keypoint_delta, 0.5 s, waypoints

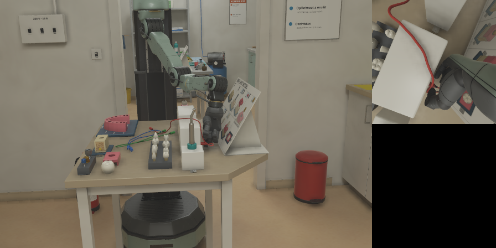R 68 509 1541, -20 65 -74, 3 76 65, 20, tips 23 28 129, 23 82 131, 8 52 90, -13 48 80. Base. Camera 550, -1 26 96, 100 3 0

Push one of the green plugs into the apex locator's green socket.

R502418536519542529543524527t499503500i500500500m500500500r500500500 B500500500
